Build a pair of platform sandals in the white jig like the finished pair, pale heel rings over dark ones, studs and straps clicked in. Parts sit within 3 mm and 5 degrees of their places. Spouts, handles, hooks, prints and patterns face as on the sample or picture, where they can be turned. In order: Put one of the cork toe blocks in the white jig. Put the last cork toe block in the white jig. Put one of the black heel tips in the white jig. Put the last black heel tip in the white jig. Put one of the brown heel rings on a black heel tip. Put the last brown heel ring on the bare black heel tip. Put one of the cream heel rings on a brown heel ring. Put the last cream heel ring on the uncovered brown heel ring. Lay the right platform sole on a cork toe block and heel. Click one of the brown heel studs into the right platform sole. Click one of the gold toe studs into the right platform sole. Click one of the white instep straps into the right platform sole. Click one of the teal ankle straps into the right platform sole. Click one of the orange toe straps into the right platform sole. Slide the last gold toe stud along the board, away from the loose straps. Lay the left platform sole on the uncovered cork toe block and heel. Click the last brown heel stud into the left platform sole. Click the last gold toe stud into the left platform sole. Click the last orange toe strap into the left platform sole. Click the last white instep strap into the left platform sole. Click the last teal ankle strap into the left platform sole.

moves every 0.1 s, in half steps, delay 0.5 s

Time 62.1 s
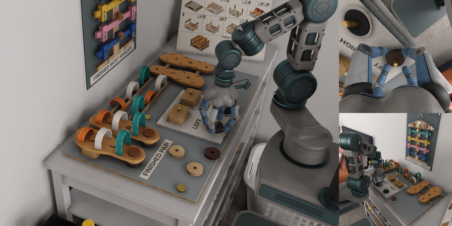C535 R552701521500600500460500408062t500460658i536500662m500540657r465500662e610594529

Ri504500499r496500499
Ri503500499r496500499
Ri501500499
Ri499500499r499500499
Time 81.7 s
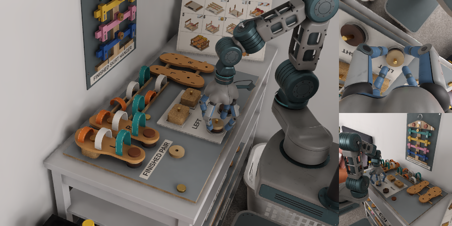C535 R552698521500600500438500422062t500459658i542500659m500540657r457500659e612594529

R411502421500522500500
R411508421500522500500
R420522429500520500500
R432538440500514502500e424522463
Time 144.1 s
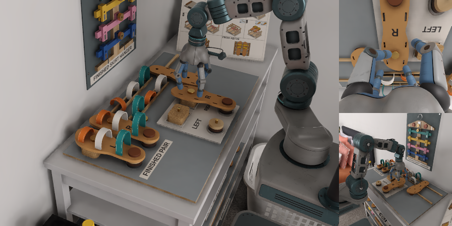C535 R532688562500600500407500463049t500473658i565500663m500542663r434500663e595598538

R418488509503530510500i495500499r505500499
R416498509505534510500i495500498m500498499r505500498
R422502509505534512500i496500498r505500498
R426506508505534514500i496500498r505500498
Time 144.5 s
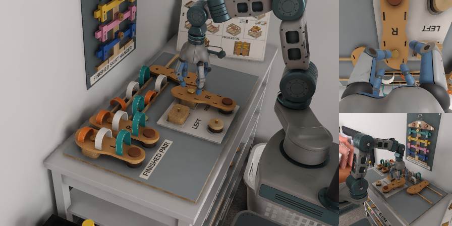C535 R531685562500600500407500463038t500473658i559500662m500531660r439500662e595598538

R430506510505536514500i495500498r505500498
R430506508505536514500e460518498
R430506508505534514500i498500499r503500499e456520499
R426506508505534514500e450520495
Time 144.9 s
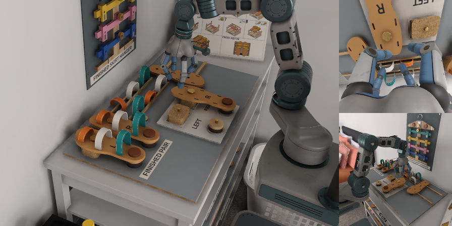C535 R516682564494600503402495482035t500473658i553500660m500527658r445500660e585600538

R420510509505534512500e441524492
R416518509505532512500e433532492
R430526508505524510500
R458530505504512506500
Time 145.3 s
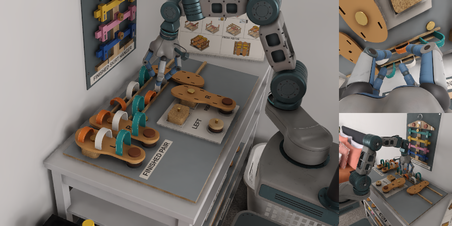C535 R500683567487599509401486508034t500473658i548500658m500526657r451500658e575603538

R482526503502504502500
hold
R500504500500500502500
hold
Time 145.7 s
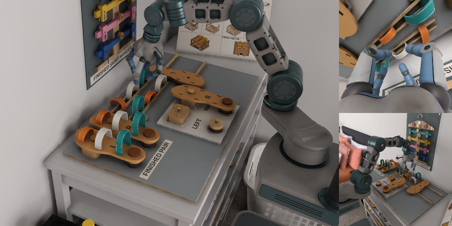C535 R483686569481597516408477531034t500473658i547500657m500526657r453500658e562609537

hold
hold
hold
hold
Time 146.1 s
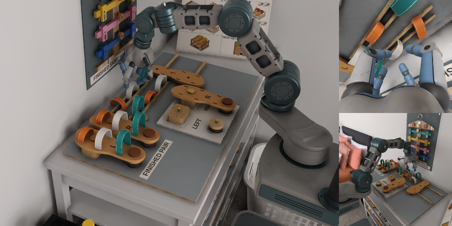C535 R477691570481596518410475537034t500473658i547500657m500526657r453500658e557612537

R500510502
R500522502
R500530502
R500532500
R500528500
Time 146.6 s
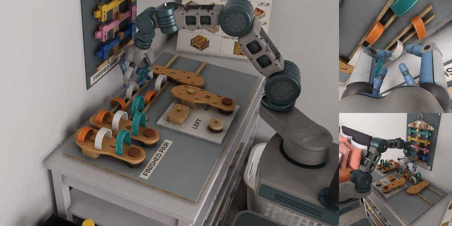C535 R477691569480596518411474537034t500473658i547500657m500526657r453500658e557612537

R500518500
R500508500
hold
hold
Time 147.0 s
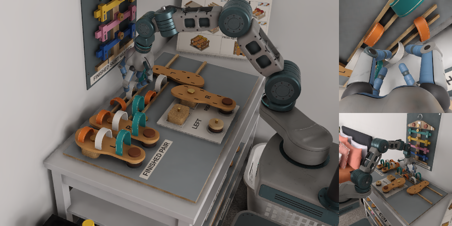C535 R477696570480596518411474537034t500473658i547500657m500526657r453500658e556613537

hold
Ri493500502r507500502
hold
Ri492500501r508500501
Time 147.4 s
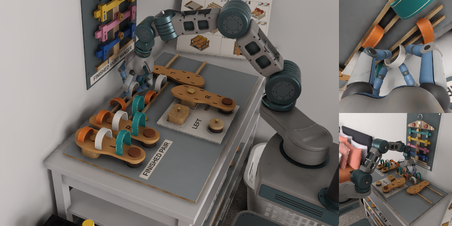C535 R477699570480596518411474537034t500473658i547500657m500526657r453500658e556614538

Ri490500500r510500500
Ri489500499r511500499
Ri489500499r511500499
Ri488500498r513500497
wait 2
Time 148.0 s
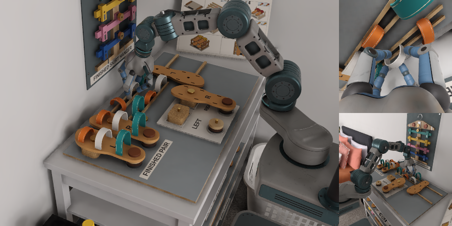C535 R477699570480596518411474537034t500473658i541500659m500526657r459500659e556614538

R500490500
R502476500
R514456497
R532444494
R565444488
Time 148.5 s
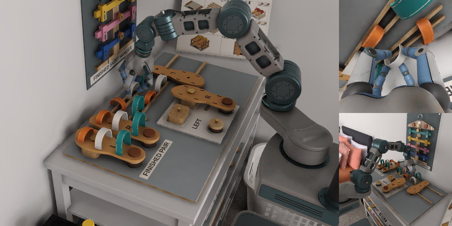C535 R477699570480596518411474537034t500473658i536500660m500526657r463500660e556614538

R593454484
R609468483
R615480481
R617486481500498498500
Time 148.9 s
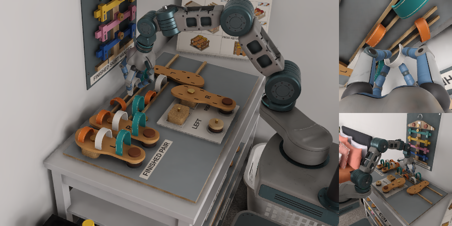C535 R479692569480596518411474536034t500473658i537500660m500526657r464500660e558612537

R617488481
R617490481
R615492481498500498500
R603500482
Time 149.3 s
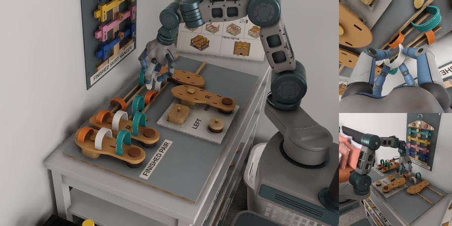C535 R499683566479596519411473536034t500473658i537500660m500526657r464500660e576602535

R585510485
R554520491
R526524496
R508516498
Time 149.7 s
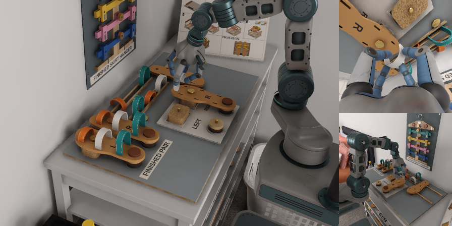C535 R527681561479596519410473535034t500473658i537500660m500526657r464500660e606595531

hold
R500500500
hold
hold
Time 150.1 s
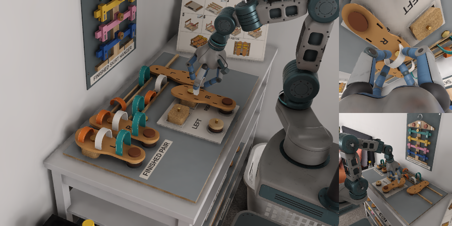C535 R539684559479596518410474535034t500473658i537500660m500526657r464500660e617594530

hold
hold
R498506500
R498512500
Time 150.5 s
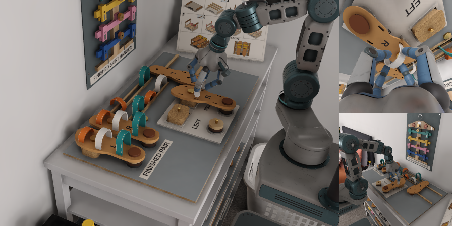C535 R539685559480596518410474536034t500473658i537500660m500526657r464500660e617594530

R500516500498500500500
R500516500
R500510500
hold
hold
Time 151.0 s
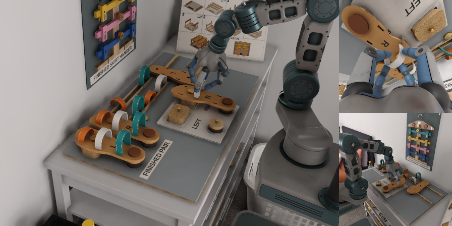C535 R539686559480596518410474536034t500473658i537500660m500526657r464500660e616594530

Rt500504500i492500497m500496500r507500497
Rt500506498i482500494m500491497r517500494
Rt500514493i469500486m500479489r530500487
Rt500519489i458500478m500471482r541500479
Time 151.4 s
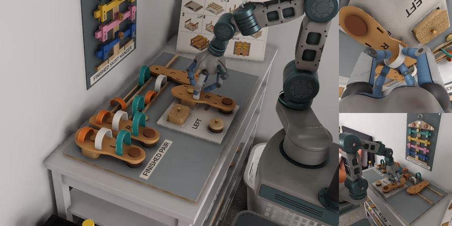C535 R539688559480596517410475536034t500473658i537500660m500526657r464500660e615594530

Rt500514492i459500479m500477486
Rt500506497
Rm500480487
Ri460500480r539500480
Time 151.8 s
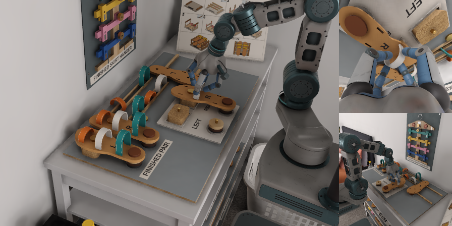C535 R539688559480596517410475536018t500481655i536500660m500518655r464500659e615594530

Ri461500480r539500481
Rt500505497m500481488r538500481
Ri462500481
hold
R498506500
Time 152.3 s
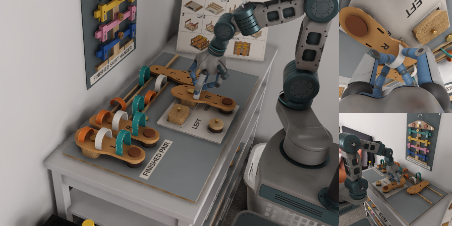C535 R539688559480596517410475536009t500487652i535500659m500516654r465500659e615594530

R498512500
R498516500t500504498
R498518502
R498524502i461501481m500480487
R498528502t500505497m500481488r539500481
Ri461500480m500480487
Rr540500481
Rt500505497i460500479m500479486r541500480
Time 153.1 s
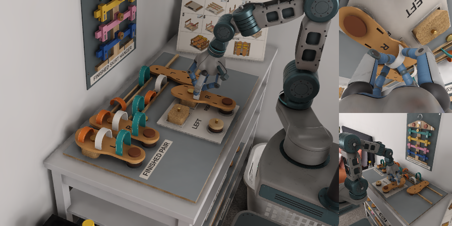C535 R539689559479596517410474536009t500488651i535500659m500516654r464500659e614594530

Ri459500479m500478486r542500479
Rt500506496i458500478m500477485r543500478
Ri457500478
hold
Ri457500477m500477484r544500477
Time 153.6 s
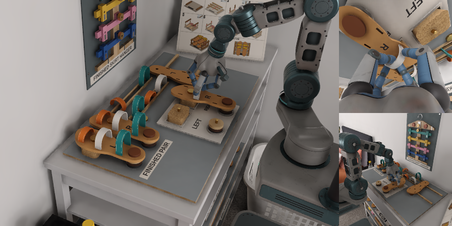C535 R539689559479596518410474536007t500489650i535500658m500515653r464500658e614594530

R500524502t500506496
R500518500
R502510500i456500477m500476484
R502502500
R502496500500500500500t500507496
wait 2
Ri457500477m500477484
Ri457500478r542500479
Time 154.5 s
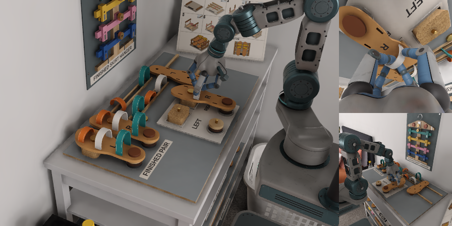C535 R539689559479596518410474536007t500489650i535500658m500515653r464500658e614594530

R500498500t500507496i458500478m500478485
hold
hold
Ri458500479
Rt500506496i459500479m500479486r541500480
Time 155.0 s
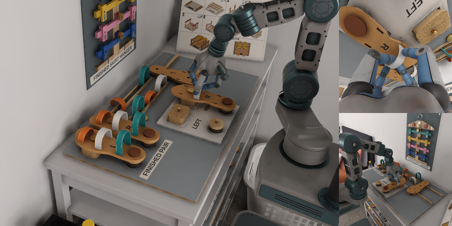C535 R539689559479596517410474536007t500489651i535500658m500515654r465500658e615594530

hold
R500500500i459500480r540500480
R500502500
R500504500
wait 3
Rt500490500i507500500m500506499r492500500
Rt500490499i509500500r491500500
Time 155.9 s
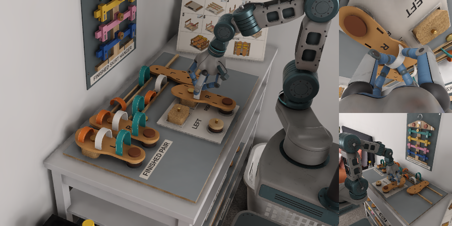C535 R539689559479596518410474536007t500489651i535500659m500515654r465500658e615594530

Rt500490498m500506499r491500499
Rt500497500i510500500m500506499r490500500
Rt500499504m500508501r494500500
Rt500499505i503500499m500505503r498500500
Rt500497505m500500502
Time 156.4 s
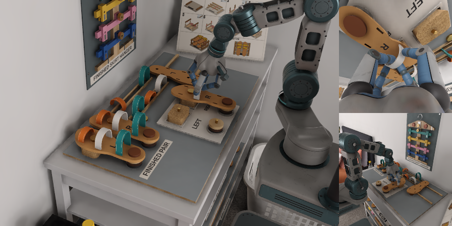C535 R539689559479596517410474536010t500487650i536500659m500517654r464500658e615594530

Rt500497504m500498502
Rt500497503m500499502
hold
Rm500501502
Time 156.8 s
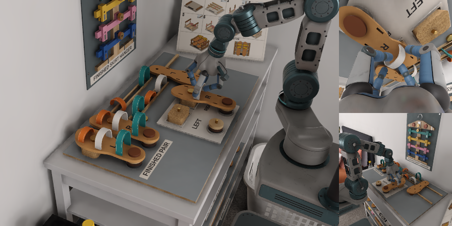C535 R539689559479596518410474536027t500478651i547500659m500525653r453500658e615594530

hold
R500498500
R500482500
R500462500
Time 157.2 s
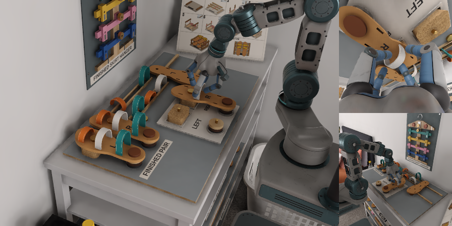C535 R539689559479596518410474536033t500474657i547500658m500526657r453500658e615594530

R498434498e524498501
R490418497
R457430487498500496500
R418454473494500492500
R394486464491502489500
R390506463489504487500
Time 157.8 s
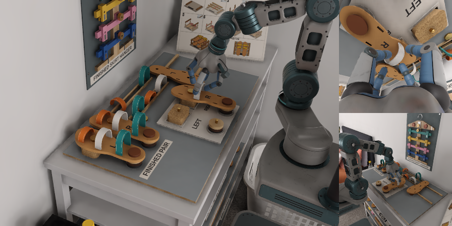C535 R539685559479596518410474536034t500474657i547500658m500527658r453500658e617594530

R390522463489502487500
R390528465489502487500
R394528464489502489500
R396530466489502489500
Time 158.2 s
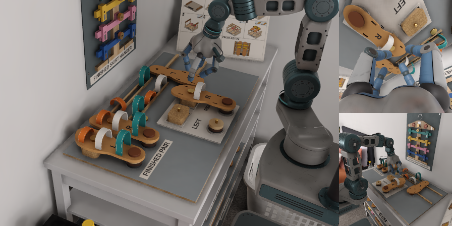C535 R528671555482597515409478537034t500474657i547500658m500527658r453500658e605594531

R404534468491502490500
R416538473494502494500
R447538483496502498500
R473534492
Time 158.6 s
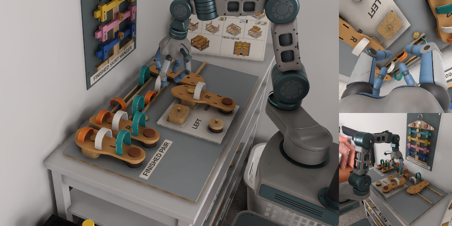C535 R507674548492599507409490539034t500474657i547500658m500527658r453500658e583598531

R492520498
hold
hold
hold
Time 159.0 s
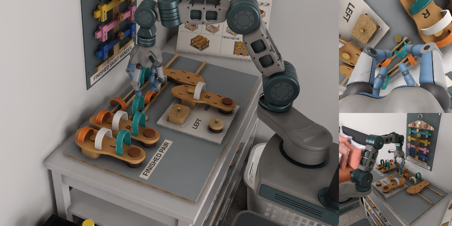C535 R487681541500600501409500541034t500474657i547500658m500527658r453500658e558608530

hold
hold
hold
R502516500e500508504
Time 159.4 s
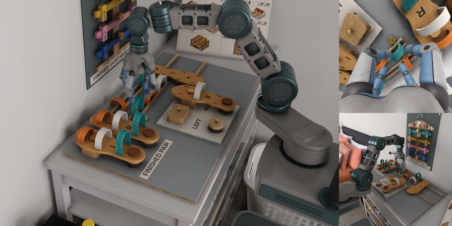C535 R484686540500600500409500542034t500474657i547500658m500527658r453500658e554610530

R502530498e498512506
R502532498
R500524498
R500514498
R500504500
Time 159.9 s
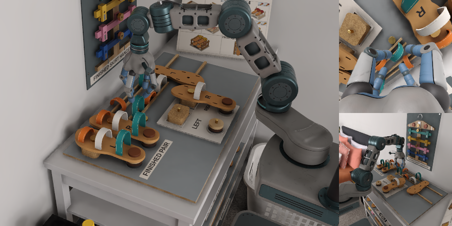C535 R484686540500600500409500542034t500474657i547500658m500527658r453500658e554610530

hold
hold
Ri490500500r511500500
Ri494500502r506500502
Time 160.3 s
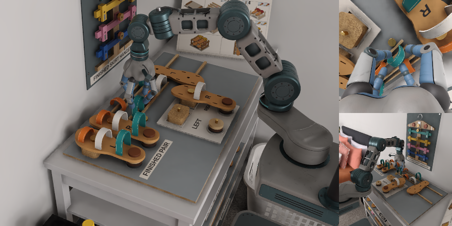C535 R484693540500600500409500542034t500474657i547500658m500527658r453500658e554612531

Ri494500502r506500502
Ri494500502r506500502
Ri492500501r509500500
Ri491500500r510500499
Ri490500499r511500499
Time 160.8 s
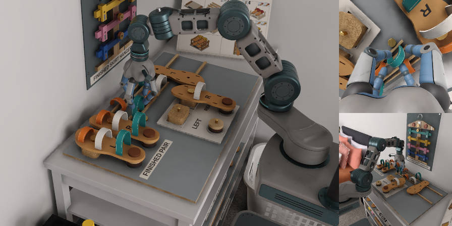C535 R484693540500600500409500542034t500474657i545500658m500527658r455500658e554612531

Ri489500498r511500498
Ri488500498r511500498
Ri488500497r512500497
hold
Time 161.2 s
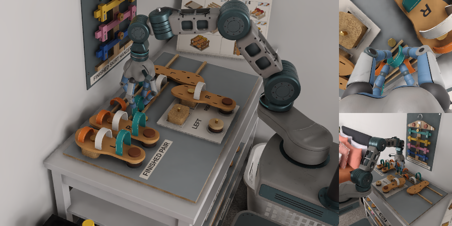C535 R484693540500600500409500542034t500474657i536500660m500527658r464500660e554612531

hold
R500490500
R502476500
R516458503
R535444508
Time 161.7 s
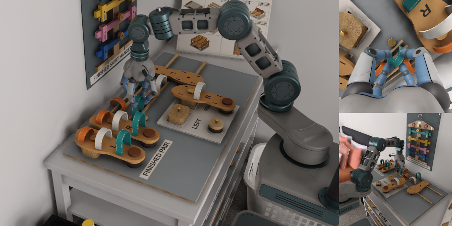C535 R484692540500600500409500542034t500474657i531500661m500527658r470500661e554612531

R563438512
R587440517500498498500
R601444520
R607450520
R607452520500498498500
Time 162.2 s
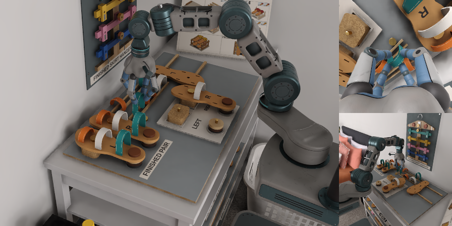C535 R485688540500600500409500542034t500474657i531500661m500527658r470500661e556610530

R607452520
R607454522498498498500
R609458521498498498500
R613466521500498498500
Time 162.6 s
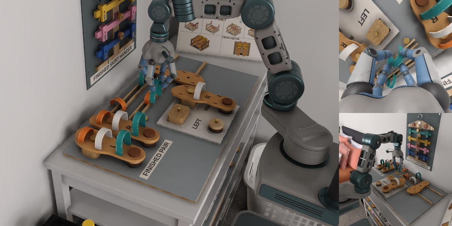C535 R502675543500600500409500541034t500474657i531500661m500527658r470500661e573602532

R613480521500498498500
R603514520
R587548517
R553572509
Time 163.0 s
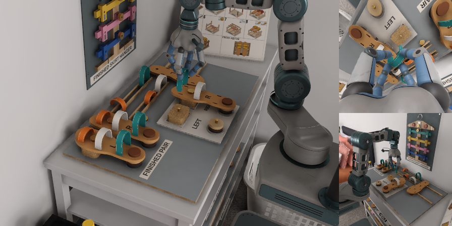C535 R528664548500600500408500540034t500474657i531500661m500527658r470500661e601595532

R520576505
R504560502
R500538500
R500518500
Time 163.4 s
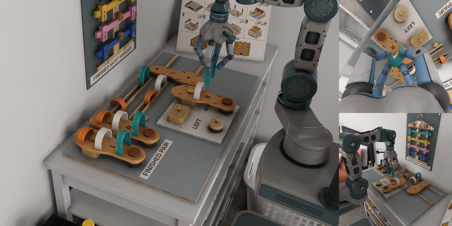C535 R548662552499600500408499539034t500474657i531500661m500527658r470500661e617594530

hold
hold
hold
hold
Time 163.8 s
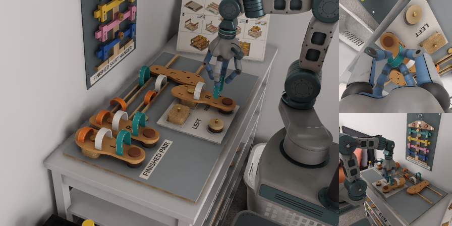C535 R555676553501600500408501539034t500474657i531500661m500527658r470500661e621594529

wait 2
R502506498
R504512498500500502500
R504514498
R502514500
hold
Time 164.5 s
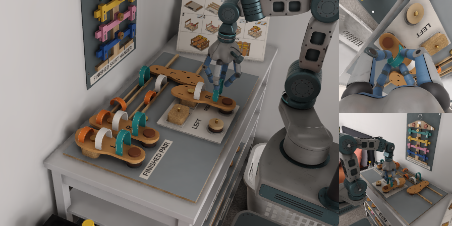C535 R555679553500600500408500539034t500474657i531500661m500527658r470500661e620594530

hold
hold
Rt500504500i491500497m500496500r509500497
Rt500503499i486500495m500494498r514500495
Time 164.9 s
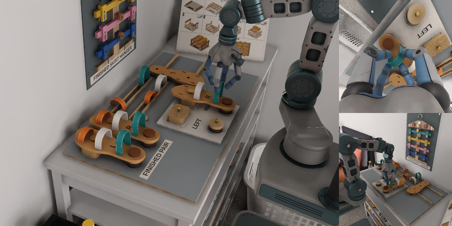C535 R556681553500600500408500539034t500474657i531500661m500527658r470500661e621594529

Rt500506497i479500491m500489495r521500491
Rt500501500i491500496m500499500r508500496
Ri490500496r509500496
Ri488500496r511500496
R500502500i487500495r513500495
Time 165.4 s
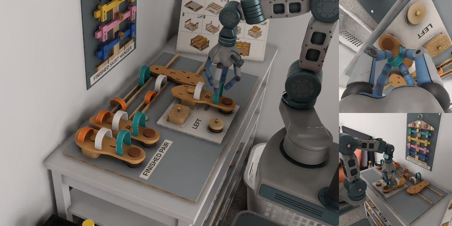C535 R556682553500600500408500539032t500475657i531500661m500526658r470500661e620594530

R500506500i485500494r514500494
R500512500i484500494r516500494
R500514500i482500493r517500493
R500518500i481500493r518500493
